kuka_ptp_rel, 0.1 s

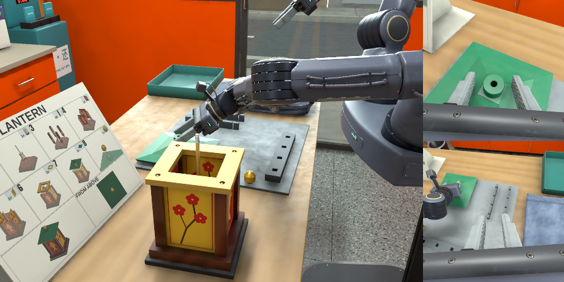R joints -19 -30 -18 139 133 -30 23, 351 -280 347, 71 3 -71, 3 -100 0, 24. L joints 1 94 47 77 33 -73 107, 641 -61 65, 81 10 -57, 12 -99 0, 56. Torso joints 589. Base. Camera 480 995 582, 5 -89 -45, -100 -6 -1

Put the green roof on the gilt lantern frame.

L: GRIP(19.1)
